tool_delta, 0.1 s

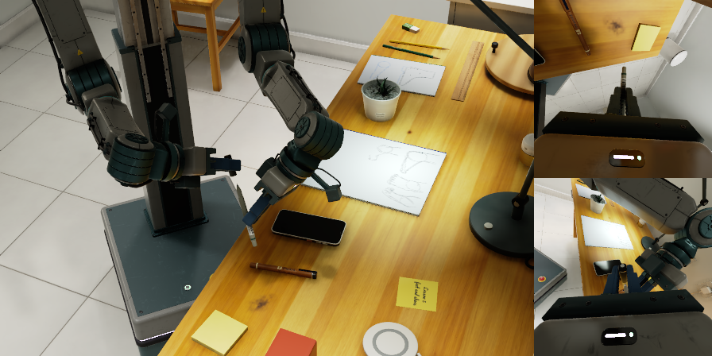R -104 883 1079, 75 48 46, 66 -51 -55, 13. L -69 964 1024, -60 78 -14, -37 -43 -83, 8. Camera 1889, -3 65 76, 100 4 0

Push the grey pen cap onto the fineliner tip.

R495500503500500498487 L500501500500500499492
